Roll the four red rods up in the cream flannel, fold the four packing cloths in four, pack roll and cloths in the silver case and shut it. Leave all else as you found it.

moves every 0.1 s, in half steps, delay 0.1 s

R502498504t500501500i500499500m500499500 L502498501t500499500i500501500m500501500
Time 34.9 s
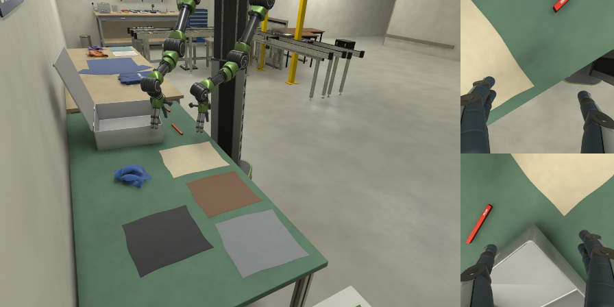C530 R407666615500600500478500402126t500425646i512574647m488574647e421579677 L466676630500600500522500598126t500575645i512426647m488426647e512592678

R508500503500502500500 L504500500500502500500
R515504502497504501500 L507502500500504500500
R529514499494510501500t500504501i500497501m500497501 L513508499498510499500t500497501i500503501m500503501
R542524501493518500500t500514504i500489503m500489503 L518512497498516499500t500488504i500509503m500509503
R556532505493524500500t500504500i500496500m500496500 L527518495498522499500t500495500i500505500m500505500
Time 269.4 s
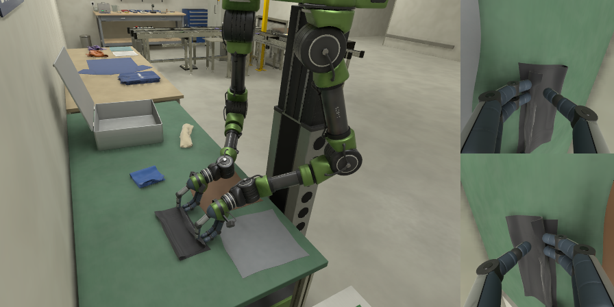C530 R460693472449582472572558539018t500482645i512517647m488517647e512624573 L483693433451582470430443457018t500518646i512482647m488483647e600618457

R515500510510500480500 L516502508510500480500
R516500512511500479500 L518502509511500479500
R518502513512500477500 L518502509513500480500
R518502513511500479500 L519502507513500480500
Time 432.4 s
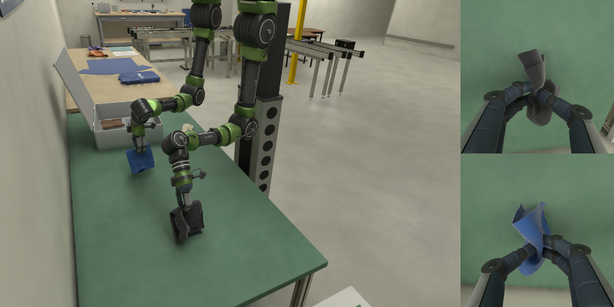C530 R398666539494600496562500422001t500492642i512510645m488510645e455621602 L467669446505599490543488411000t500506641i512490645m488490645e519626527

R468434544495502508500 L492450535498506499500
R462432552495504511500 L493452533498506499500
R455430559495504511500 L492456531
R451430566497506512500 L494462529498504499500
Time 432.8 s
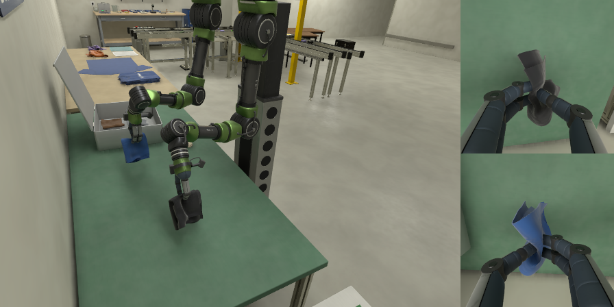C530 R392655546489599493561501421001t500492642i512510645m488510645e455622605 L465661451506599488540487409000t500506641i512490645m488490645e520626528

R448432571497506512500 L496468526498504499500
R446436575497506512500 L495472523
R443440575498506511500 L497478517
R442446577502508508500 L497484512500502500500
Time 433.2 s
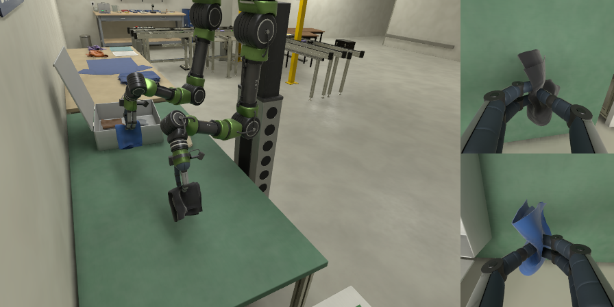C530 R382644558483598491558503418001t500492642i512510645m488510645e454623609 L464656455506599487539486409000t500506641i512490645m488490645e521626529

R441452579503510507500
R438456584504512505500
R433460588504512505500
R431462591505514503500
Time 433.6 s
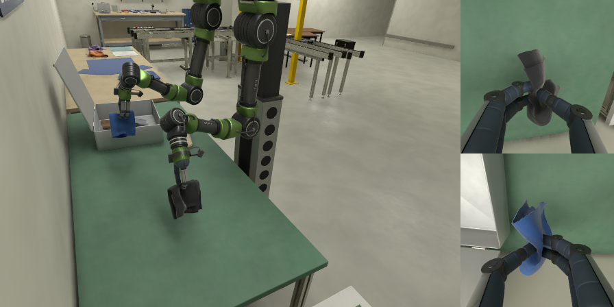C530 R371637571479598494553506415001t500492642i512510645m488510645e450622611 L464655455506599487538486408000t500506641i512490645m488490645e521626529

R432470589503514502500
R435478589503514502500
R438486584503512502500
R442494581504510500500
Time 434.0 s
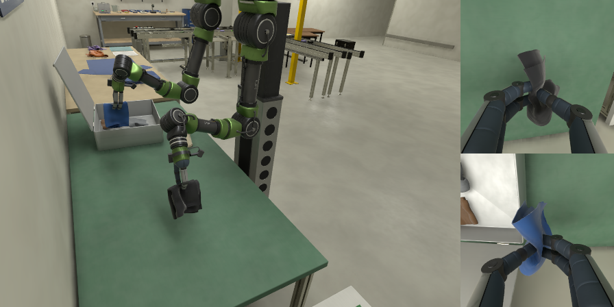C530 R360633586478598497546508412001t500492642i512510645m488510645e445621612 L464655455506599487538486408000t500506641i512490645m488490645e521626529

R444498578506508499500
R445500576504508498500
R446502575505508496500
R448504571505508496500
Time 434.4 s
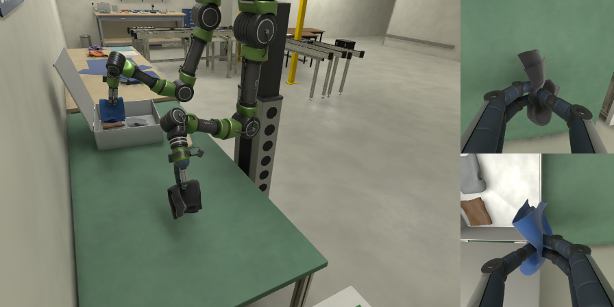C530 R350633598480598500542509410001t500492642i512510645m488510645e439619614 L464655455506599487538486408000t500506641i512490645m488490645e521626529

R452502564505508496500
R460502555503506495500
R471500543502504497500
R481500530
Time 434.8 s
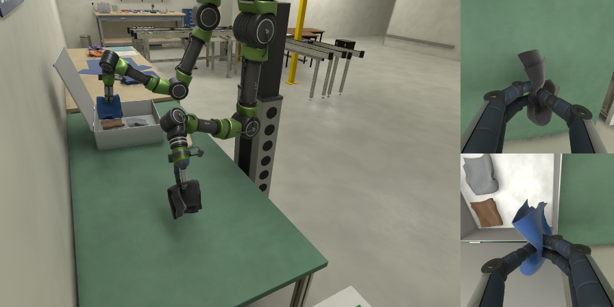C530 R343634608483599503539510408001t500492642i512510645m488510645e433617615 L464655456506599487538486408000t500506641i512490645m488490645e521626529

R489500517
R497498508502502501500
hold
hold
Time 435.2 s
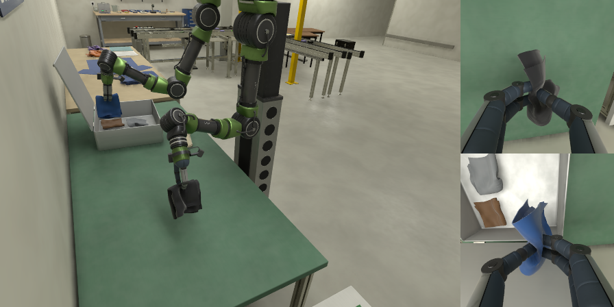C530 R341634610483598504538510408001t500492642i512510645m488510645e432617616 L464655456506599487538486408000t500506641i512490645m488490645e521626529

R502498501500500500500
hold
hold
hold
R503500499 L503498499
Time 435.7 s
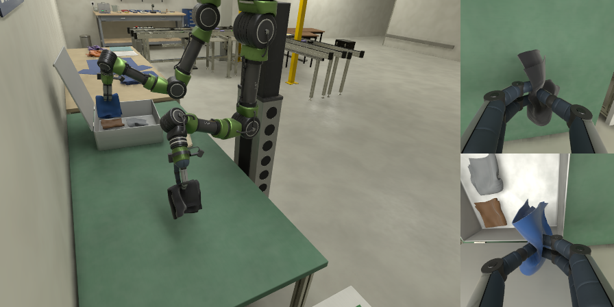C530 R341634610483598504538510408001t500492642i512510645m488510645e432617616 L464655456506599487538486408000t500506641i512490645m488490645e521626529

hold
hold
R503498499 L503498499
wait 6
R502504501498500499500
R503512499498500496500
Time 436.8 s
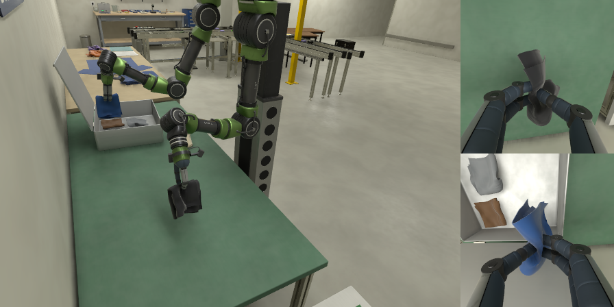C530 R341634610483598504538510408001t500492642i512510645m488510645e432617616 L464655455506599487538486408000t500506641i512490645m488490645e521626529

R503524499495500492500
R504536498492500490500
R502548497489500488500
R505556496485500486500
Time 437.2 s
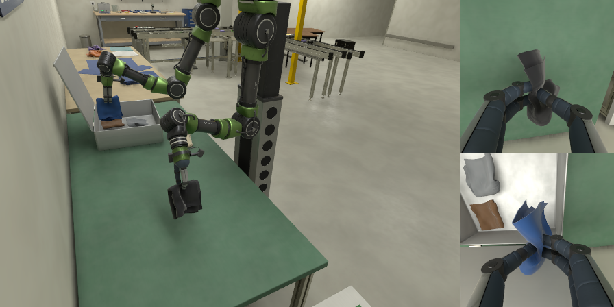C530 R341638609487599501539506408001t500492642i512510645m488510645e432617616 L464655455506599487538486408000t500506641i512490645m488490645e521626529

R505562496485500483500
R505562496483500482500
R504562493482500484500t500513494
R505558492482500487500
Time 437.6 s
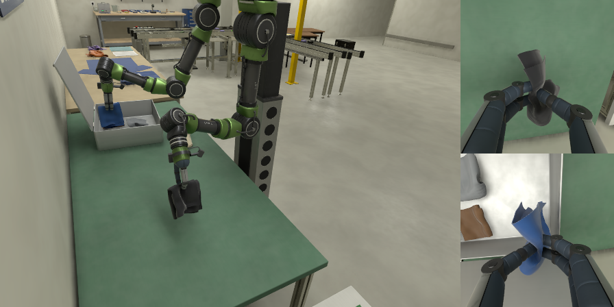C530 R342649608497600492539494408001t500492642i512510645m488510645e430616618 L464655455506599487538486408000t500506641i512490645m488490645e521626529

R506554490482500487500
R510552485481500488500
R510550480480500487500
R512550477479500489500
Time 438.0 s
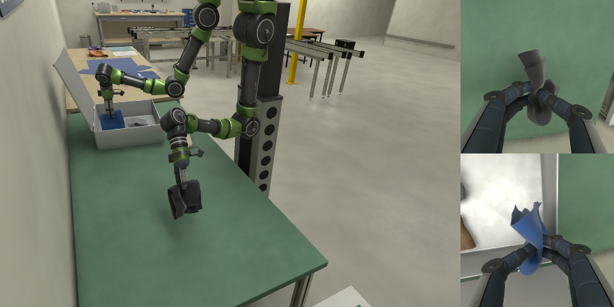C530 R343658606505598482538481409001t500492642i512510645m488510645e430616619 L464655455506599487538486408000t500506641i512490645m488490645e521626529

R512548474479500489500
R512546474480500490500i500488495
R511542479482500491500
R509538486484500492500
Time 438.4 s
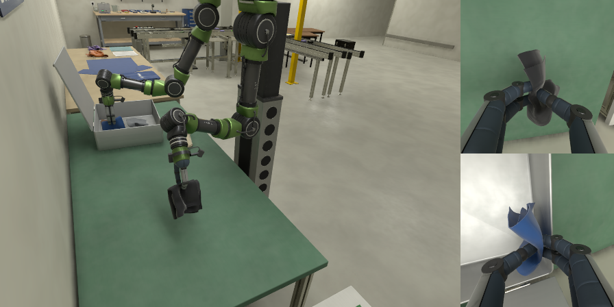C530 R345667601512595471536468412001t500492642i512510645m488510645e429616620 L464655455506599487538486408000t500506641i512490645m488490645e521626529

R505532496487500494500t500513494m500487495
R500526504490500496500
R496522514492500497500
R493520522494500498500
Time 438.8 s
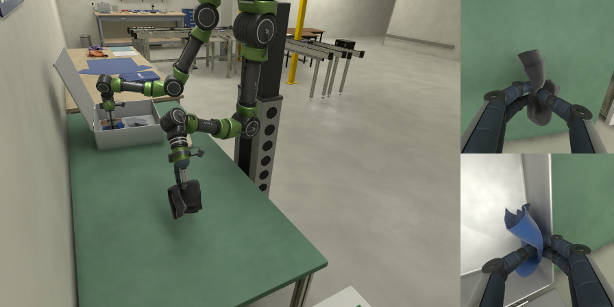C530 R345672601515592464535461415001t500492642i512510645m488510645e428616621 L464655455506599487538486408000t500506641i512490645m488490645e521626529

R493520526494500498500
R492520528
R492520528
R491522530498500499500
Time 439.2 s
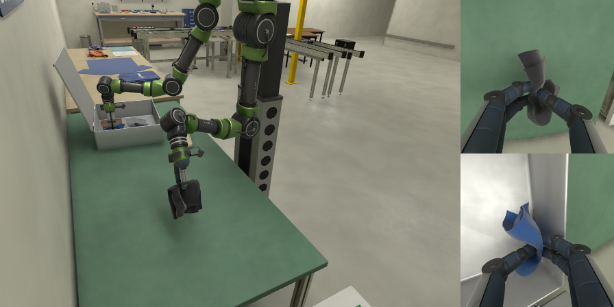C530 R343676605516591461534458416001t500492642i512510645m488510646e426615623 L464655455506599487538486408000t500506641i512490645m488490645e521626529

R489522529
R490524531498500499500
R489524533
R489524533
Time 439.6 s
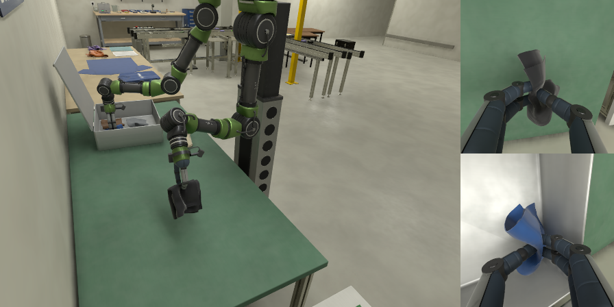C530 R341680610517590460534457417001t500492642i512510645m488510646e424614624 L464655455506599487538486408000t500506641i512490645m488490645e521626529

R490522531
R490522531
R491522530
R491524530
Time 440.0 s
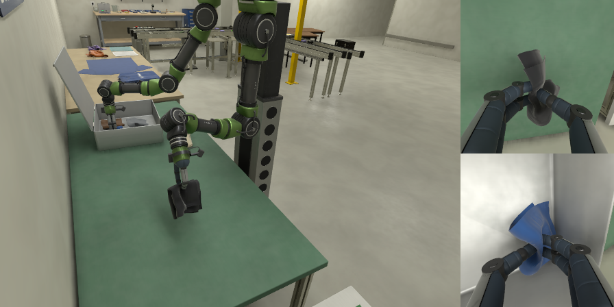C530 R339684615517590460534456417001t500492642i512510645m488510646e421612626 L464655455506599487538486408000t500506641i512490645m488490645e521626529

R491524530
R491524530499500502500
R492524528
R492524528
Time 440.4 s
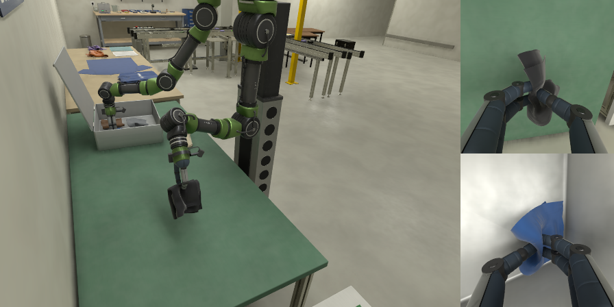C530 R337689620517590460534456417001t500492642i512510645m488510646e418610628 L464655455506599487538486408000t500506641i512490645m488490645e521626529

R491522525
R493518522
R497514517
R497508512
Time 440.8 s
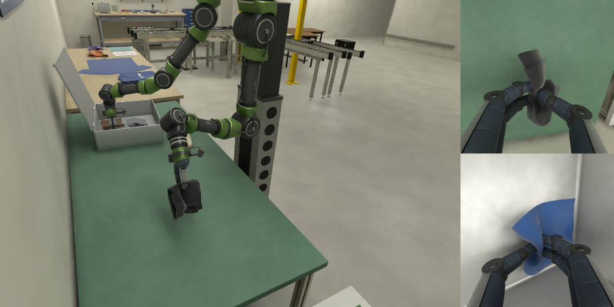C530 R336692624517590459534456417001t500492642i512510645m488510646e415608630 L464655455506599487538486408000t500506641i512490645m488490645e521626529

hold
R501502503
hold
hold
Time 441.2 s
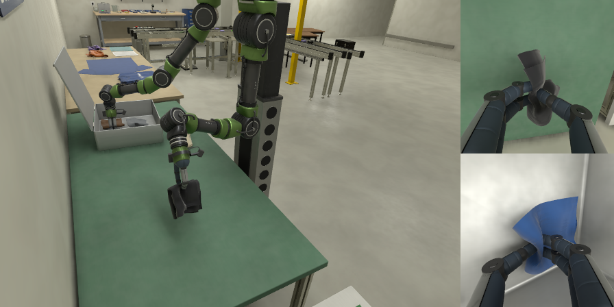C530 R335694625516590459534456417001t500492642i512510645m488510646e414607630 L464655455506599487538486408000t500506641i512490645m488490645e521626529

hold
hold
hold
hold
R504498498
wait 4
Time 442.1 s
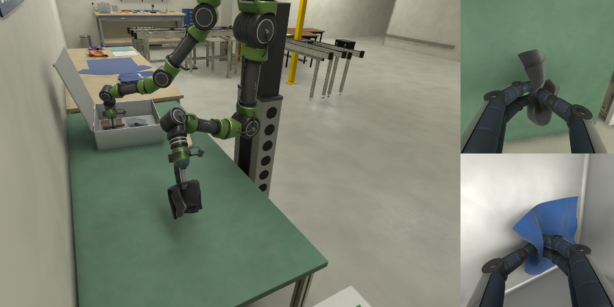C530 R335694625516590459534456417001t500492642i512510645m488510646e414607630 L464655455506599487538486408000t500506641i512490645m488490645e521626529

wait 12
R502498501t500510495i500491496m500490495
R501498503504500500500t500496501i500502500m500502499
R500498504508500503500t500483503i500514501m500514501
R501498506510500504500t500479503i500518501m500518501
R500498507513500506500t500482503
R499496509515500507500i500509501
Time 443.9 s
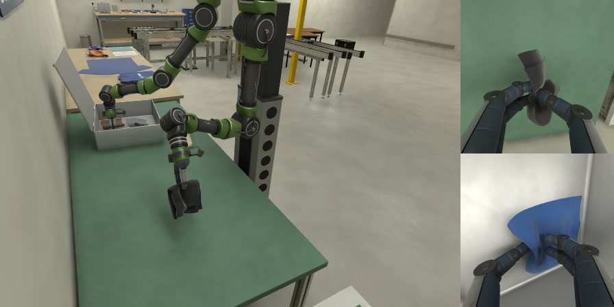C530 R335694626515592464535461415033t500474645i512525646m488525646e415608629 L464655455506599487538486408000t500506641i512490645m488490645e521626529

R499496509516500508500t500497500
R497494508516500508500t500499500
R499496509517500506500
R499494509516500505500
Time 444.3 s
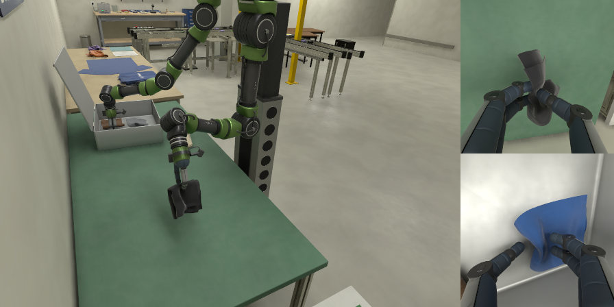C530 R334693627511596473536471412040t500471646i512528647m488528646e417610628 L464655455506599487538486408000t500506641i512490645m488490645e521626529

R500494507511500505500
R500492504510500504500
R501488503
R502484501
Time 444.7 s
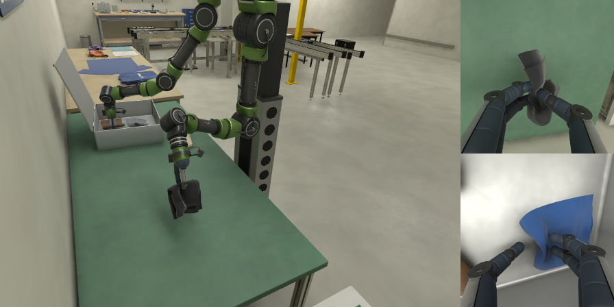C530 R334692628509597479537477410040t500471646i512528647m488528646e419611627 L464655455506599487538486408000t500506641i512490645m488490645e521626529

R503478499502500501500
R503470499502500501500
R503464499
R503460499502500501500
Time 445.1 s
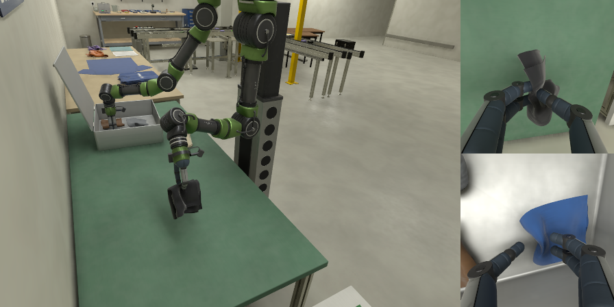C530 R334688628508598480537478410040t500471646i512528647m488528646e420612626 L464655455506599487538486408000t500506641i512490645m488490645e521626529

R503458499
R502458501502500501500
R501458506502498501500
R501456513503496502500
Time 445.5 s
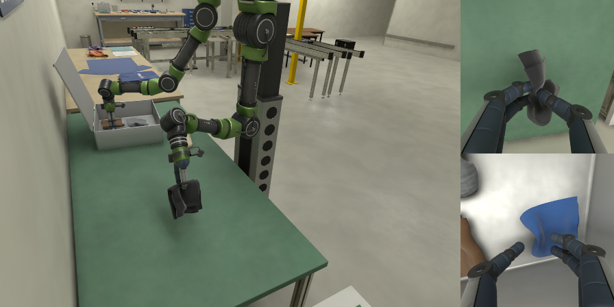C530 R334682629508598481537479410040t500471646i512528647m488528646e422613626 L464655455506599487538486408000t500506641i512490645m488490645e521626529

R501452524505492503500
R503448537506490506500
R501446548507486507500
R500444557508484510500
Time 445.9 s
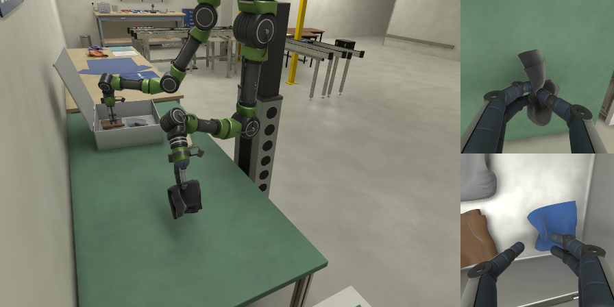C530 R333674634506599484543483411040t500471646i512528647m488528646e424614628 L464655455506599487538486408000t500506641i512490645m488490645e521626529

R500444564508482510500
R501444567508480510500
R501444567508480510500
R501448562508480510500
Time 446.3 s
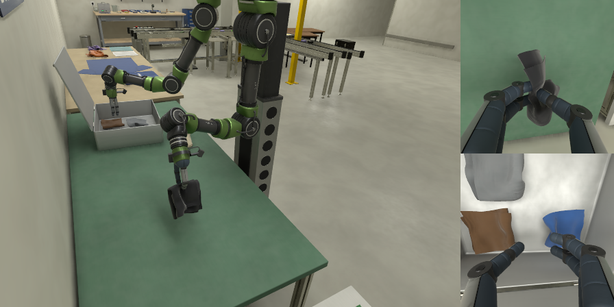C530 R333665645502599489553490416040t500471646i512528647m488528646e427615631 L464655455506599487538486408000t500506641i512490645m488490645e521626529

R501456558506484509500
R501462550506486509500
R502470539505490508500
R502478527504492505500
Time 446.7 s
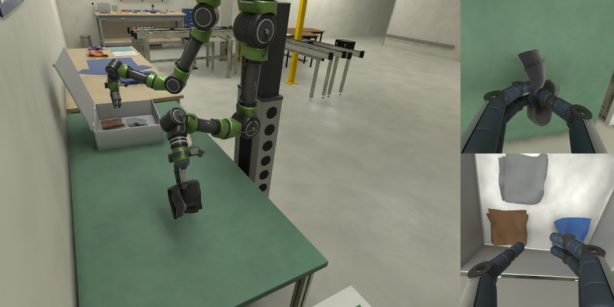C530 R333658654498600492560495421040t500471646i512528647m488528646e429616633 L464655455506599487538486408000t500506641i512490645m488490645e520626529

R502488515
hold
hold
hold
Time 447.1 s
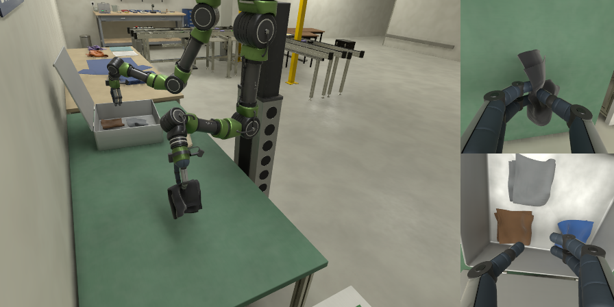C530 R332657656497600493562496422040t500471646i512528647m488528646e429616634 L464655455506599487538486408000t500506641i512490645m488490645e520626529

R503496499
R503488499e500490500 L503490499e500490500
R503474499e500476500 L503476499e500476500
R503456499e500460500 L503456499e500460500
R503440499e497450501 L503440499e498450499
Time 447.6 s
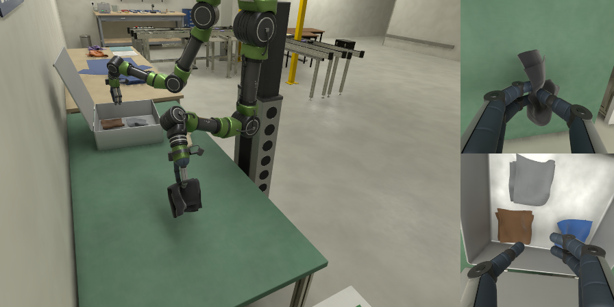C530 R332653656497600493562496422040t500471646i512528647m488528646e429613634 L464652455506599487538486408000t500506641i512490645m488490645e520623529

R503434499e497444501 L502434501e497446498
R503436499e497444501 L502438501e498444499
R502440501e497444501 L502442501e498444499
R502444501e499444502 L503446499e500446500
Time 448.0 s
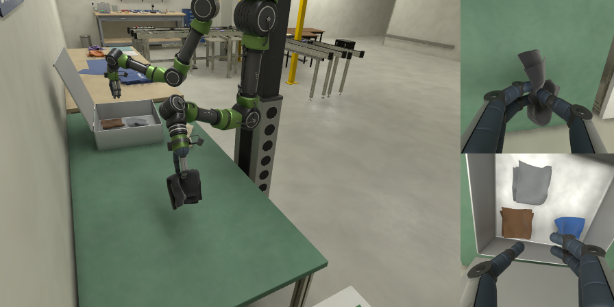C530 R333643655497600493562496422040t500471646i512528647m488528646e429604634 L464641455506599487538486408000t500506641i512490645m488490645e520614529

R502448501e500446500 L503448499e502446501
R503458499e503448499 L503460499e503446502
R503474499 L503476499
hold
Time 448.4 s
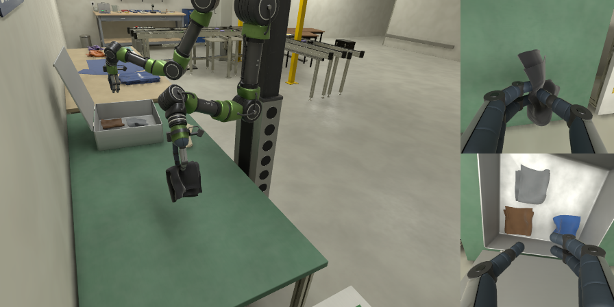C530 R332636656497600493562497422040t500471646i512528647m488528646e429596634 L464634455506599487538486409000t500506641i512490645m488490645e521605529

hold
hold
hold
hold
hold
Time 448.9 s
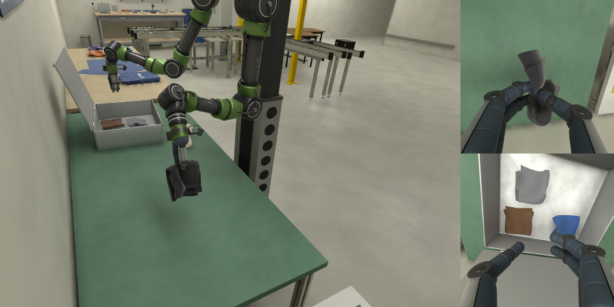C530 R332636656497600493562496422040t500471646i512528647m488528646e429595634 L464634455506599487538486408000t500506641i512490645m488490645e520605529

hold
B500497500
B500490500
B499483500
B499476500
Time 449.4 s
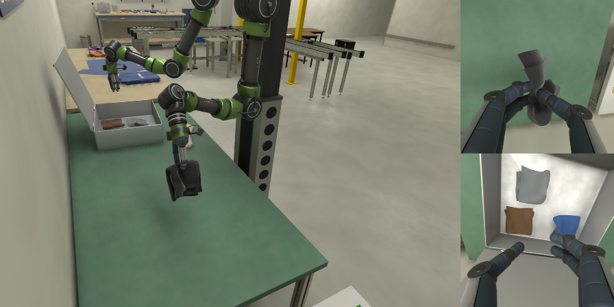C530 R332635657497600494562497422040t500471646i512528647m488528646e428595637 L463634457506599488538487408000t500506641i512490645m488490645e519605532

B499469500
B499463500
B499458500
B499453500
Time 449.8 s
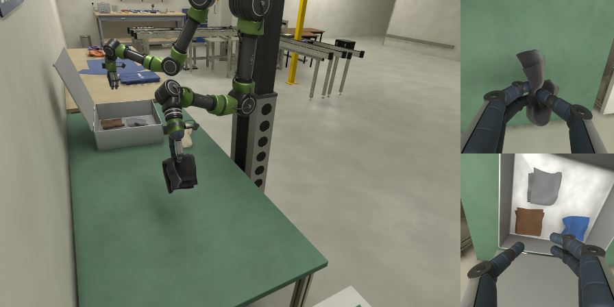C530 R325635670497600493562497422040t500471646i512528647m488528646e421595651 L457634470506599487538486408000t500506641i512490645m488490645e512605546

B499448500
B498444500
B498441500
B498439500
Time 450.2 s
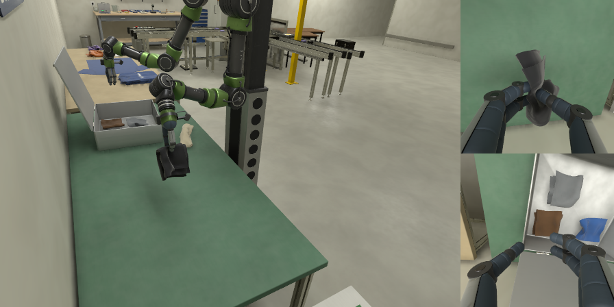C530 R314635691497600493562497422040t500471646i512528647m488528646e410595672 L446634491506599488538486408000t500506641i512490645m488490645e501605568

B498437500
B498435500
B498435500
B498436499
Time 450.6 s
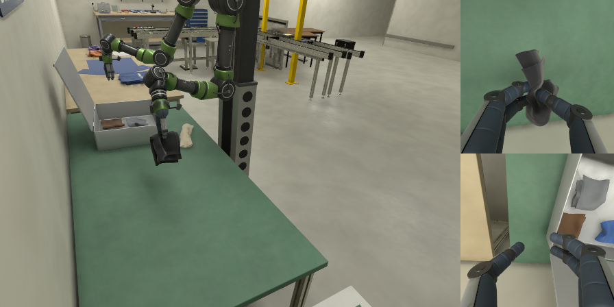C530 R302635716497600493562496422040t500471646i512528647m488528646e397595698 L434634516506599487538486409000t500506641i512490645m488490645e488605593

B498437499
B498439500
B498442500
B499446500
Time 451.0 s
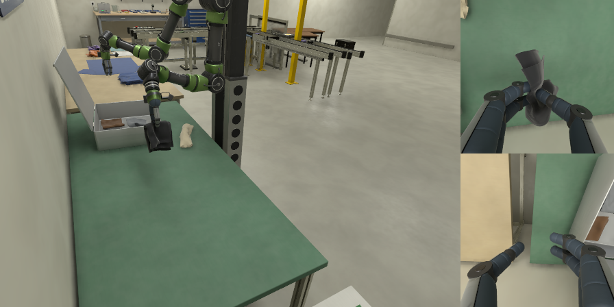C530 R289636741497600493562496422040t500471646i512528647m488528646e385595722 L421634541506599487538486408000t500506641i512490645m488490645e476605617

B499450500
B499455500
B499460500
B499465500
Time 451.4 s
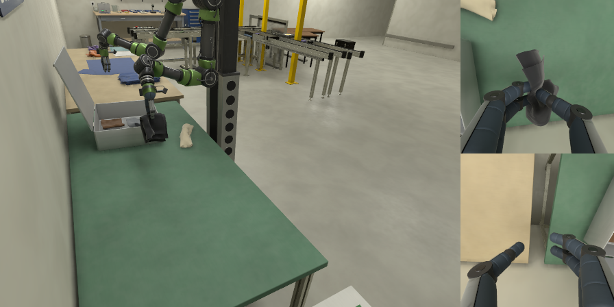C530 R280636760497600493562496422040t500471646i512528647m488528646e376595739 L411634560506599487538486408000t500506641i512490645m488490645e467605635

B499471500
B499479500
B499486500
B500492500
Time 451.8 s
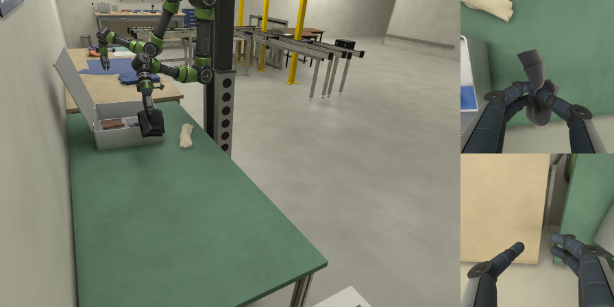C530 R275636771497600493562496422040t500471646i512528647m488528646e372595748 L406634570506599487538486408000t500506641i512490645m488490645e463605644

hold
hold
hold
hold
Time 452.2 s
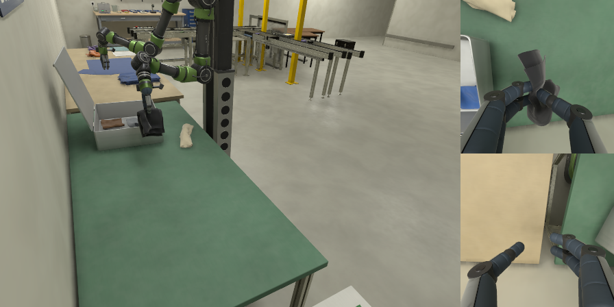C530 R274635771497600493562496422040t500471646i512528647m488528646e371595749 L406634570506599487538486408000t500506641i512490645m488490645e462605644

hold
hold
hold
hold
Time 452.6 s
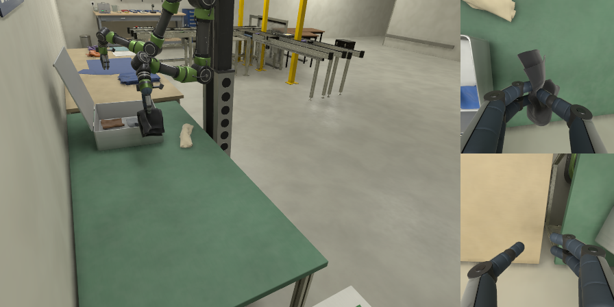C530 R274636771497600493562496422040t500471646i512528647m488528646e371595749 L406634571506599487538486408000t500506641i512490645m488490645e462605644

hold
L498500506499502502500
L491500518
L481498538498506503500
